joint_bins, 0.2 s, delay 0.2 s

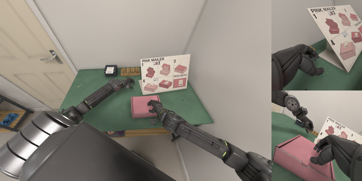R joints 49 28 -88 114 4 -46 75, 424 96 112, 13 42 -90, 78 51 35, 24, tips 13 21 105, 18 57 106, 3 57 106, -11 58 102, -23 59 92. L joints 6 42 -13 98 34 -35 42, 567 303 89, 36 -38 -85, -92 -28 -26, 34, tips 13 -16 105, 18 -63 105, 3 -63 106, -11 -63 102, -23 -64 92. Torso joints 831. Base. Head 28 50. Camera 121 38 647, 56 30 -77, 47 -88 0

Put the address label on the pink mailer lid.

142 129 122 119 147 146 116 69 128 128 128 128 128 128 128 129 128 128 128 128 128 128 128 127 118 145 108 105 152 122 107 128 128 128 128 128 128 128 128 128 128 128 128 128 128 128 128 128 128 128 128 128
